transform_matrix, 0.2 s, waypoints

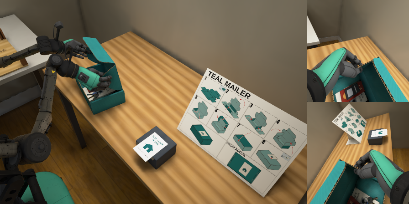R 598 1 184, 80 23 -56, 14 -97 -19, 0, tips 14 40 124, 21 53 125, 4 54 125, -13 53 121, -28 50 109. L 613 236 179, 75 -35 -56, -28 -94 20, 0, tips 15 -37 125, 23 -50 125, 4 -51 124, -13 -49 122, -27 -49 110. Base. Camera 303 -741 848, 40 56 -73, 81 -58 0
right matrix: 0.587 0.143 0.797 0.598 -0.074 -0.971 0.229 0.001 0.806 -0.194 -0.559 0.184; gripper: 0.000; thumb: 0.014 0.040 0.124; index: 0.021 0.053 0.125; middle: 0.004 0.054 0.125; ring: -0.013 0.053 0.121; little: -0.028 0.050 0.109
left matrix: 0.598 -0.283 0.750 0.613 -0.011 -0.938 -0.345 0.236 0.801 0.198 -0.565 0.179; gripper: 0.000; thumb: 0.015 -0.037 0.125; index: 0.023 -0.050 0.125; middle: 0.004 -0.051 0.124; ring: -0.013 -0.049 0.122; little: -0.027 -0.049 0.110
base: 0.000 0.000 0.000

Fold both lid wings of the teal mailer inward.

right matrix: 0.282 0.199 0.938 0.567 -0.051 -0.974 0.222 0.006 0.958 -0.110 -0.265 0.153; thumb: 0.017 0.061 0.116; index: 0.020 0.042 0.122; middle: 0.004 0.051 0.124; ring: -0.012 0.049 0.119
left matrix: 0.277 -0.345 0.897 0.584 0.014 -0.932 -0.363 0.235 0.961 0.113 -0.253 0.152; thumb: 0.017 -0.059 0.116; index: 0.020 -0.038 0.120; middle: 0.004 -0.049 0.123; ring: -0.012 -0.045 0.120; little: -0.027 -0.050 0.110
